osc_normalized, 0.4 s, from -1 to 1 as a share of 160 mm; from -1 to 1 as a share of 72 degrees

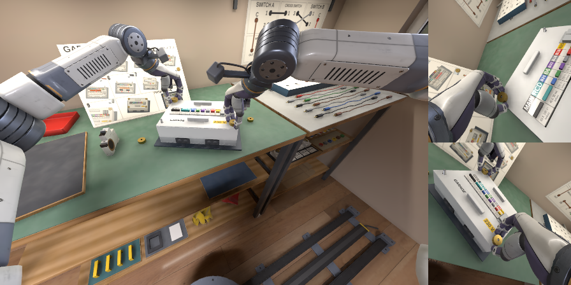R 509 -77 96, 0 -1 -100, 96 26 -1, 27, tips 15 25 125, 24 67 125, 6 68 126, -10 41 58, -22 40 52. L 686 138 95, 0 0 -100, -82 57 0, 27, tips 16 -25 125, 24 -67 125, 6 -67 125, -10 -42 57, -22 -41 53. Base. Head -2 41. Camera 134 -3 337, 75 -3 -66, -4 -100 0

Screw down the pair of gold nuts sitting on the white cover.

[-0.002, 0.003, 0.002, -0.003, 0.000, 0.596, 0.43, 0.000, 0.000, 0.000, 0.000, 0.006, 0.000, 0.000, 0.000, 0.000, 0.001, 0.001, 0.018, -0.001, 0.002, 0.021, -0.001, -0.002, -0.003, 0.005, 0.001, 0.601, 0.42, -0.007, -0.002, 0.000, 0.000, -0.008, 0.003, 0.000, -0.006, 0.000, 0.001, 0.016, 0.019, -0.002, 0.004, 0.013, 0.000, 0.000, 0.000, 0.000, 0.000]
